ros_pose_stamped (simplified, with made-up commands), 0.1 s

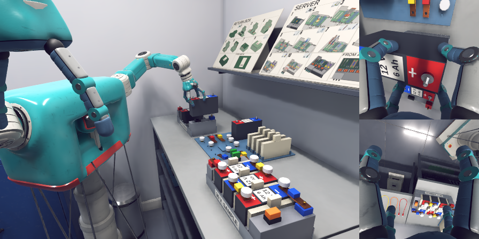R 388 -418 1275, -1 0 -100, 0 100 0, 126, tips 0 -73 123, 72 0 123, 0 72 123, -72 0 123. L 369 482 1072, 28 18 -94, -17 -96 -23, 64, tips 0 44 122, 47 0 123, 0 -33 123, -36 0 122. Base. Camera 587 -578 1341, -27 91 -32, 96 26 -7
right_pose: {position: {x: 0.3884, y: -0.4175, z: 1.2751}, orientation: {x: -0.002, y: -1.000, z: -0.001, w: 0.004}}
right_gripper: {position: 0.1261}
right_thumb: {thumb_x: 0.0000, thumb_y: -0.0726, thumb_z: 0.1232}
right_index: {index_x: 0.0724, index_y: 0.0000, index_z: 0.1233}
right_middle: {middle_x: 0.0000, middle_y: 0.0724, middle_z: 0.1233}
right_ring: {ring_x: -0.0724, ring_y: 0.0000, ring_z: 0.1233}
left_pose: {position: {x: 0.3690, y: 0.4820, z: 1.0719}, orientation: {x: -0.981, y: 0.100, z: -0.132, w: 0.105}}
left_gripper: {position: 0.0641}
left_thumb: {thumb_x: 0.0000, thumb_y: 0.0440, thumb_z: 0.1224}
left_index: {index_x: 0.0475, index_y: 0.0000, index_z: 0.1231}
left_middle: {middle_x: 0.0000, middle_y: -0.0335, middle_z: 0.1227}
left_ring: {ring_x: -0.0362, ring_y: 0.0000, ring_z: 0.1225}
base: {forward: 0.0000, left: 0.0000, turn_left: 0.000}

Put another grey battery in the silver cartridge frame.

right_pose: {position: {x: 0.3878, y: -0.4184, z: 1.2750}, orientation: {x: -0.002, y: -1.000, z: -0.001, w: 0.003}}
right_index: {index_x: 0.0723, index_y: 0.0000, index_z: 0.1233}
right_middle: {middle_x: 0.0000, middle_y: 0.0723, middle_z: 0.1233}
right_ring: {ring_x: -0.0723, ring_y: 0.0000, ring_z: 0.1233}
left_pose: {position: {x: 0.3393, y: 0.5248, z: 1.0777}, orientation: {x: -0.979, y: 0.100, z: -0.139, w: 0.112}}
left_gripper: {position: 0.0496}
left_thumb: {thumb_x: 0.0000, thumb_y: 0.0010, thumb_z: 0.1030}
left_index: {index_x: -0.0112, index_y: 0.0000, index_z: 0.0911}
left_middle: {middle_x: 0.0000, middle_y: 0.0167, middle_z: 0.0835}
left_ring: {ring_x: 0.0158, ring_y: 0.0000, ring_z: 0.0847}
base: {forward: 0.0003, left: 0.0000, turn_left: 0.000}
